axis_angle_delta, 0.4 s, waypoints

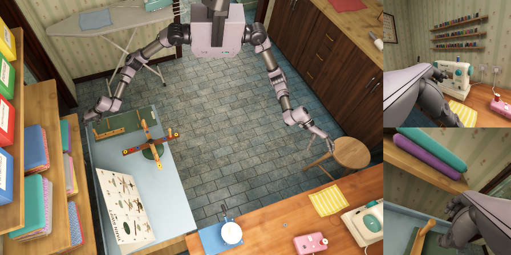R 327 -786 138, 7 -10 -99, 8 -99 10, 50, tips 14 14 124, 23 79 125, 5 79 125, -11 40 66, -27 38 59. L 589 558 294, 70 5 -71, -29 -89 -35, 96, tips 15 12 123, 26 -105 124, 5 -106 125, -16 -106 122, -40 -102 103. Base. Camera 1272 -108 1573, -54 -2 -84, -1 100 -1

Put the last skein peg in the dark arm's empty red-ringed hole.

right position: -0.1 0.0 -1.0; rotation: -0.96 0.09 0.26 0.4; gripper: 5.0; thumb: 0.0 -0.1 0.0; index: 0.0 0.0 0.0; middle: 0.0 0.0 0.0; ring: 0.0 0.0 -0.1; little: 0.0 0.0 0.0
left position: 0.0 0.1 0.0
base: 0.0 0.0 0.0
